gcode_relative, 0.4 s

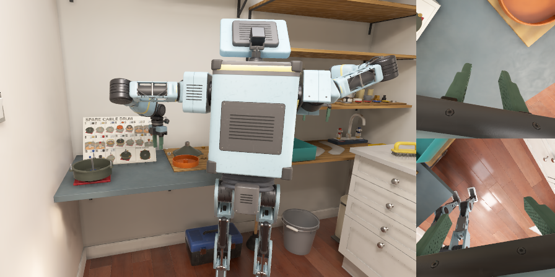R 326 -348 1118, 0 0 -100, 0 -100 0, 110. L 173 511 939, 0 0 -100, -53 -85 0, 42. Base. Camera -1169 5 1359, 95 16 -25, 17 -99 3

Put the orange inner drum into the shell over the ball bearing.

T2 G91 G1 X53.5 Y-77.6 Z-14.3
